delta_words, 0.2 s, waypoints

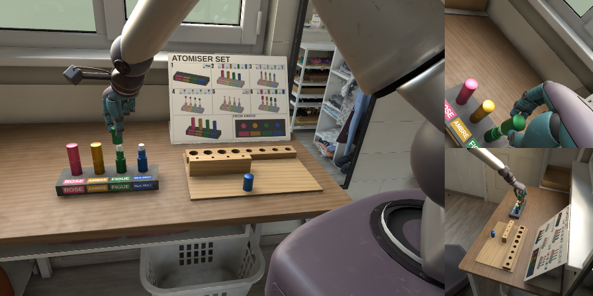R -235 328 672, -3 100 3, -52 -4 85, 17, tips 14 30 124, 24 62 125, 6 62 125, -10 42 56, -22 42 51. Camera 479, 3 47 88, 100 -7 0

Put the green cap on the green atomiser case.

R right 2 away 1 close 15t502513497i499494498m500493498r500500500l500500500
